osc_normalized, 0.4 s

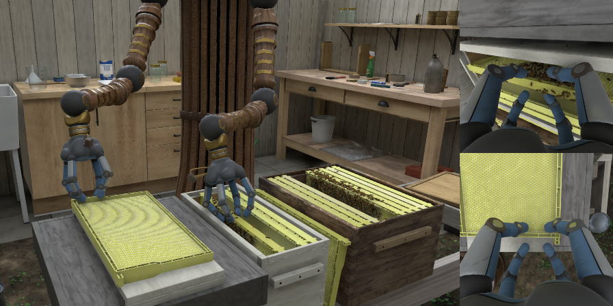R 881 -112 812, 27 27 -92, 4 -96 -27, 52, tips 0 -36 179, 36 0 179, 0 36 179, -36 0 179. L 742 303 743, 23 33 -91, 4 -94 -33, 61, tips 0 44 179, 40 0 179, -1 -37 179, -36 0 178. Camera 1973 602 1319, -93 -24 -28, -26 97 2

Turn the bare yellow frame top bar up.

[0.009, 0.028, -0.034, 0.001, 0.000, 0.006, 0.46, 0.000, 0.000, 0.000, 0.000, 0.000, 0.000, 0.000, 0.000, 0.000, 0.000, 0.000, 0.000, -0.025, -0.110, 0.430, 0.000, 0.000, 0.002, 0.45, 0.000, -0.057, -0.003, -0.015, 0.002, -0.001, 0.000, 0.000, 0.000, 0.000, 0.000, 0.000]
